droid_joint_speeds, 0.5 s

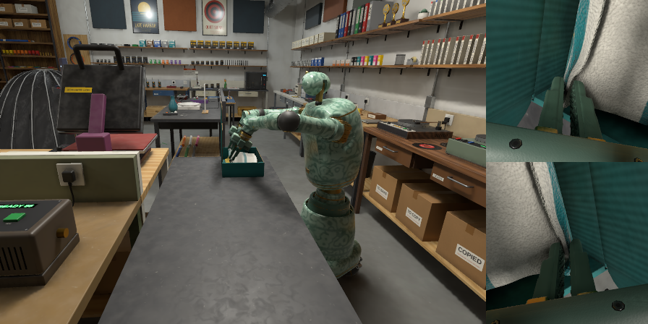R joints 101 29 -82 103 93 -107 18, 614 -100 895, 49 -1 -87, 87 -3 49, 8. L joints 121 27 -107 101 -131 83 -37, 620 99 897, 49 0 -87, -87 5 -49, 9. Torso joints 190. Base. Camera 729 1507 1349, -11 -94 -32, -99 11 2

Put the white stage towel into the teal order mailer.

[-0.03, 0.00, 0.00, -0.02, -0.05, 0.04, -0.05, 0.92, -0.03, 0.00, 0.00, -0.02, -0.03, -0.03, 0.02, 0.92, 0.000, 0.000, 0.000, 0.000]
